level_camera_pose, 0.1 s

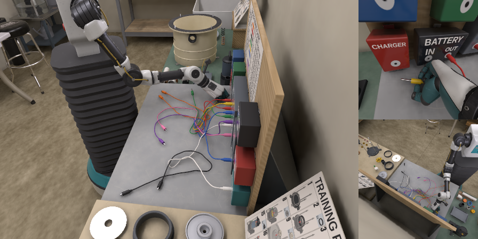R 195 796 1142, 35 85 40, 75 0 -66, 9, tips 17 30 106, 18 63 108, 6 44 74, -10 40 66, -21 39 60. Base. Camera 1583, -3 64 77, 100 5 0
R549699535535585540575500434009t500500500i500500500m500500500r500500500l500500500 B500500500

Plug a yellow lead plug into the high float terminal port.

R549700535535584540575500434004t500502500i500495500l500501501
